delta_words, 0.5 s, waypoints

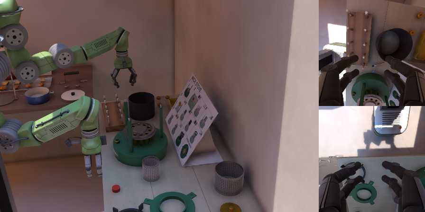R -257 846 1071, 0 100 0, -16 0 99, 46, tips 18 -31 146, 18 31 147, -18 31 147, -18 -31 147. L -202 814 1739, 0 100 0, 96 0 29, 59, tips 18 37 147, 18 -38 146, -18 -38 146, -18 38 146. Base. Camera 1034, -1 48 88, 100 2 0

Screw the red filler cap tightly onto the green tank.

R down 1 near 4 tipaway 0 open 1t500500500i500500499m500500499r500500499 L up 2 near 4 tipaway 0 open 1t500500500i500499500m500499500r500501500
